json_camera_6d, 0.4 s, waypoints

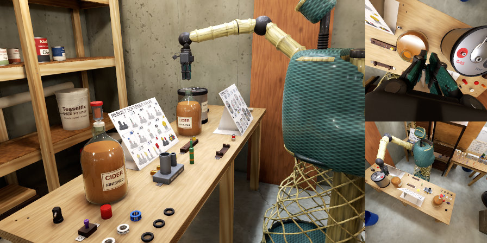R 25 -288 1762, 4 96 26, 36 -26 90, 10. Base. Camera 564, -4 -96 -27
{"arm": {"position": [0.025, -0.288, 1.762], "rotation": [-0.932, -0.063, 0.356, 0.360, -0.257, 0.897], "gripper": 0.010}, "base": [0.000, 0.000, 0.000]}

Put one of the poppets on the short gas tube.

{"arm": {"position": [0.035, -0.291, 1.899], "rotation": [-0.933, -0.074, 0.353, 0.360, -0.257, 0.897], "gripper": 0.007}, "base": [0.000, 0.000, 0.000]}
